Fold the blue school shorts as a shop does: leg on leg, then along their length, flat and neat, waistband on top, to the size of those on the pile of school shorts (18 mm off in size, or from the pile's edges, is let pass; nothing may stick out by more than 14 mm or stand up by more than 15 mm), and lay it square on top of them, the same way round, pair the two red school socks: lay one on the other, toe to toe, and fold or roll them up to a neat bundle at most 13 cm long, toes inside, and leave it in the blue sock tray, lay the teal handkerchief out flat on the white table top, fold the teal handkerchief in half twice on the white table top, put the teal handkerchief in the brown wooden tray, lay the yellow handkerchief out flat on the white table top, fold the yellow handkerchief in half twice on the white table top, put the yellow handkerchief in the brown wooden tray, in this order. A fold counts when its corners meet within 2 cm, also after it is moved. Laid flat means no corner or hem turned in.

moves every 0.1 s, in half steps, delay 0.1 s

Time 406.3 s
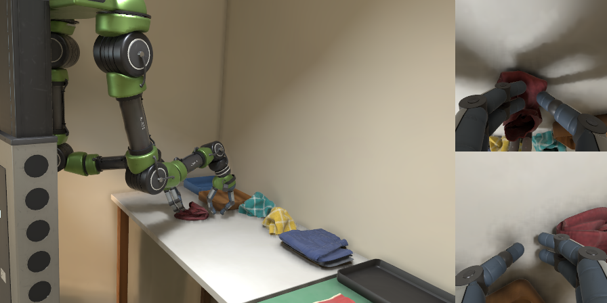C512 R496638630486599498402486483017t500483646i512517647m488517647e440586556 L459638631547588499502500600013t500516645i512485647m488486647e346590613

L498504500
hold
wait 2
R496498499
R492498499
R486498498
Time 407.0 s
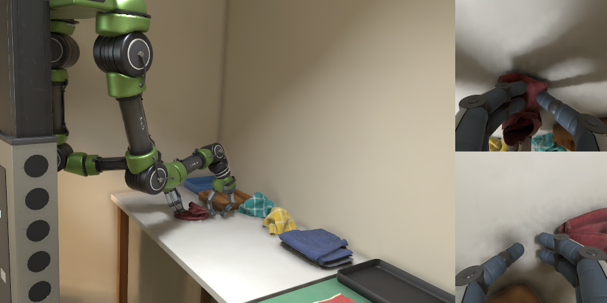C512 R496639630486599498402486483017t500483646i512517647m488517647e440586555 L459639631547588499502500600013t500516645i512486647m488486647e346590613

R481498497 Li500499500
R479500495
R479500495
R479498495
R479496495
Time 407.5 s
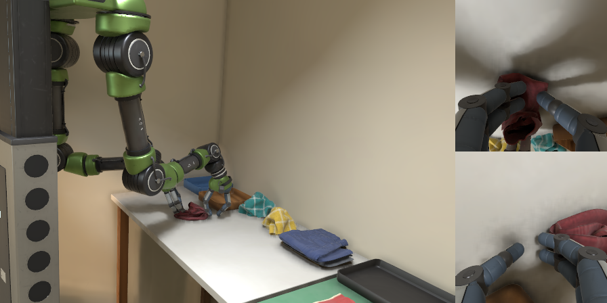C512 R492639629486599498402486483017t500483646i512517647m488517647e438587554 L459639631547588499502500600013t500516645i512486646m488486647e346590613

R479496495
R481496495
R481496495
R481494495
R479494495
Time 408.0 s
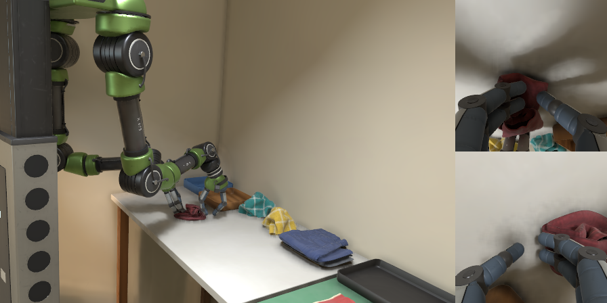C512 R488638628486599498402486483017t500483646i512517647m488516647e437588552 L459639631547588499502500600013t500516645i512486646m488486647e346590613

R481492495
R483492496 Li500499501
R488494498
hold
R496498499
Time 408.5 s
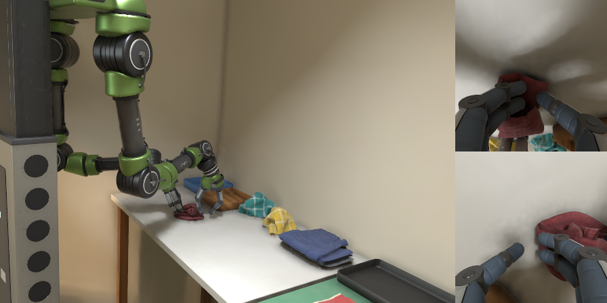C512 R485637628486599498402486483017t500483646i512517647m488516646e435588550 L459639631547588499502500600013t500516645i512486647m488486647e346590613

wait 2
R498502498
R498506498
R498508498
R498508498
R498508498
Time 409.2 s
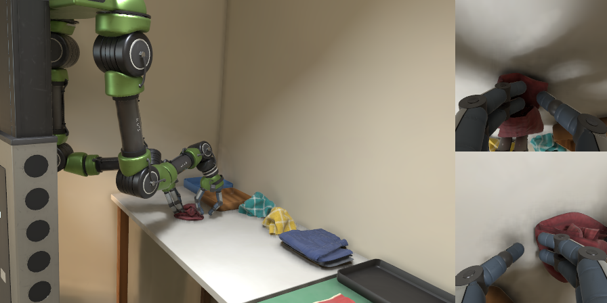C512 R485638628486599498402486483017t500483646i512517646m488516646e435588550 L459639631547588499502500600013t500516645i512486647m488486647e346590613

R498508498
hold
R498502500
hold
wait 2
L498492498
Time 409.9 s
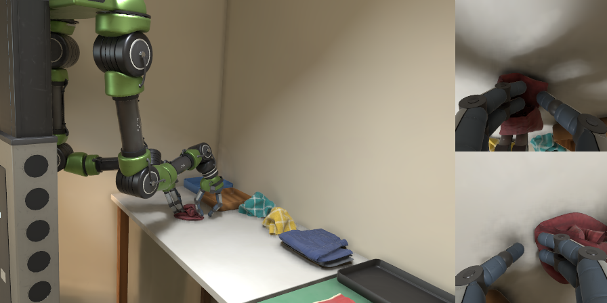C512 R485639628486599498402486483017t500483646i512517646m488516646e435588550 L459639631547588499502500600013t500516645i512486647m488486647e346590613

L496482499
Rm500501501 L490468498
L486458498
Ri500500501 L479452497
L475452498i500501500
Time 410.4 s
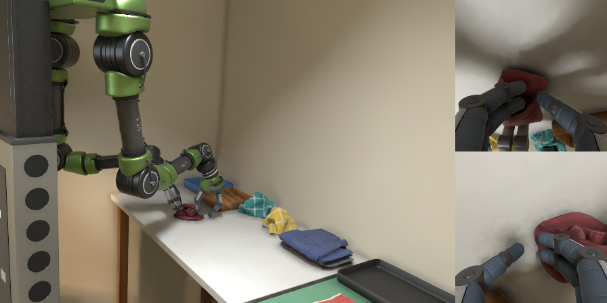C512 R485639628486599498402486483017t500483646i512517646m488517647e435588550 L458634631547588499502500600013t500516645i512485647m488486647e345590613

Ri500499500 L472454502500500502500
L471456506501500506500
L470460517502500512500
L471466523500500514500
Rm500500499 L470472531500500516500
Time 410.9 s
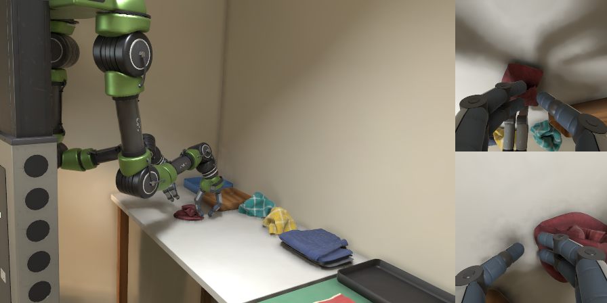C512 R485639628486599498402486483017t500483646i512516647m488517647e435588550 L452625632545590499502500600013t500516645i512486647m488486647e342590613

Ri500501500 L469476533500500514500
L469478537500500514500
L469480535500500512500
L474484530500500512500
L479488523
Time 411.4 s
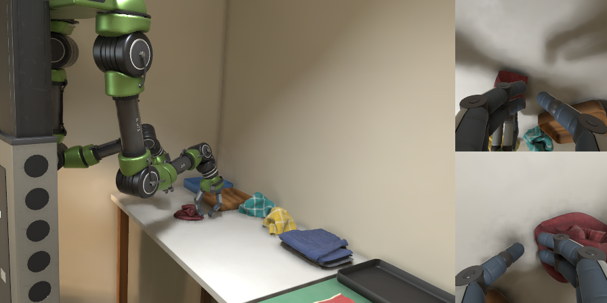C512 R485639628486599498402486483017t500483646i512517647m488517646e435588550 L446620640535594499502501600013t500516645i512486647m488486647e343590612

L488492514501500506500
Rm500500501
hold
L498500500
hold
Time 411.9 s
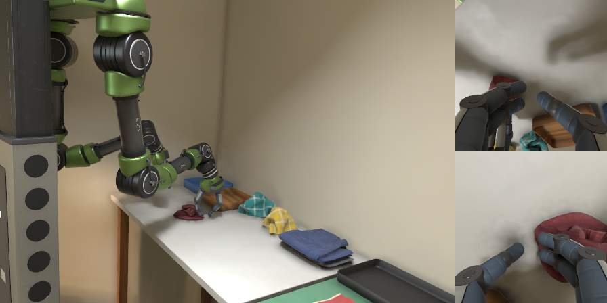C512 R485639628486599498402486483017t500483646i512517647m488517647e435588550 L443618643531595499502500600013t500516645i512486647m488486647e344590612

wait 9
R498492498m500500499 L495496505t500506500i500494500m500494500
R500484498 L492494513500500502500t500515500i500485500m500485500
R500472498 L486492526501500506500t500522500i500478500m500478500
R500464500 L481488535501500508500t500525500i500474500m500474500
R500458500m500500501 L480486539502500510500t500526500i500473500m500473500
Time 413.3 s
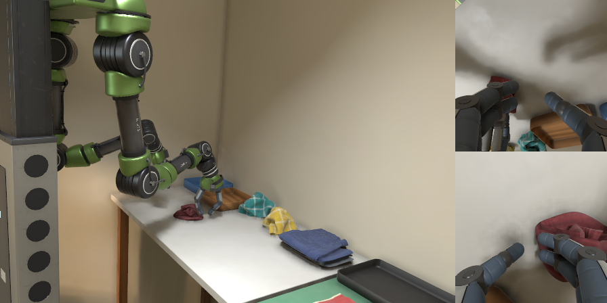C512 R485637628486599498402486483017t500483646i512517647m488516646e435588550 L442618645529596499502500600040t500529646i512473647m488473647e344590612

R498460500500500498500 L478486542502500510500t500523500i500476499m500476499
R494462499499502494500 L480486543500500512500
R488464500498504490500 L482486543500500512500i500492499
R482466499498504488500 L484486543500500514500
R476468500498504488500 L484488543502500514500
